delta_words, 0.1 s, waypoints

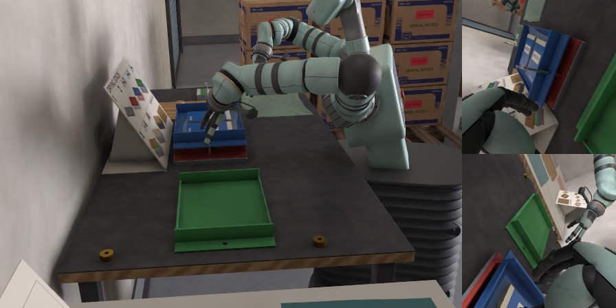R 52 439 1536, -37 93 -2, -12 -7 -99, 40, tips 13 13 104, 18 65 105, 3 66 105. L -79 456 1201, -44 90 -2, 6 1 -100, 81, tips 12 11 103, 18 -89 104, 3 -93 103. Base. Camera 1444, -1 39 92, 100 3 0

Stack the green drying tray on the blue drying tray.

R left 11 down 15 near 86 tipaway 2 ccw 5 tipleft 3 open 1t500501500i500500500m500499500 L right 11 down 25 near 77 tipnear 1t500499500i500499500m500500500 B500500500
